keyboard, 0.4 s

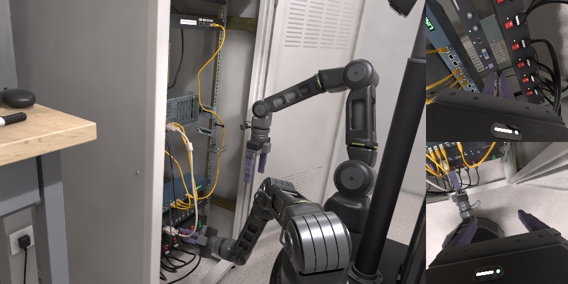R 205 531 1199, 0 100 0, 54 0 84, 110. L -64 782 1146, -86 9 50, -23 81 -54, 13. Camera 1111, 3 33 95, 100 -8 0

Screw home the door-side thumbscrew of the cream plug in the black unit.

L> d9 r4 s2 i21 q2 l12 x1
